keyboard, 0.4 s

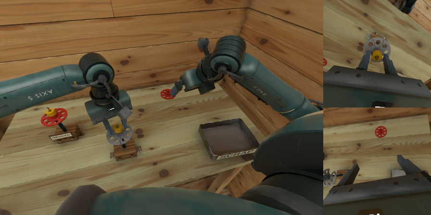R 93 321 406, -22 83 51, 91 -1 41, 110. L -142 386 291, 0 100 1, -86 1 -51, 36. Base. Head -25 46. Camera 1353, 0 71 70, 100 0 0

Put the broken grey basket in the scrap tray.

L> e48
